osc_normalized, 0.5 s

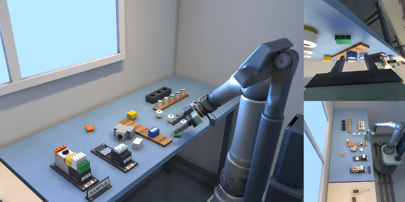R 373 -73 64, 56 55 -63, -71 70 -3, 60. Base. Camera -223 817 698, 57 -70 -43, -76 -64 2

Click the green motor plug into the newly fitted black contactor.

[-0.034, -0.242, -0.113, 0.093, -0.045, -0.187, -0.09, 0.000, 0.000, 0.000]
